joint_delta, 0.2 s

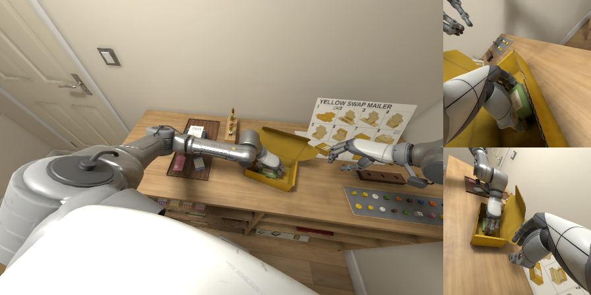R joints 48 76 -54 124 89 -41 -11, 566 -224 203, 6 13 -99, 42 90 14, 26, tips 15 30 134, 25 72 136, 7 72 136, -11 72 131. L joints 42 35 -68 110 48 -50 -5, 534 -11 20, 12 -2 -99, -15 99 -4, 85, tips 10 0 133, 25 -101 135, 6 -102 135, -11 -101 131. Torso joints 835. Base. Head 26 52. Camera 123 32 667, 55 27 -79, 44 -90 0

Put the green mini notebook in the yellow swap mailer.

R500500500500500500500499t500500501i500500500m500500499 L500499499499495500499501t500501500i500499500m500499500r500499500 B500500500
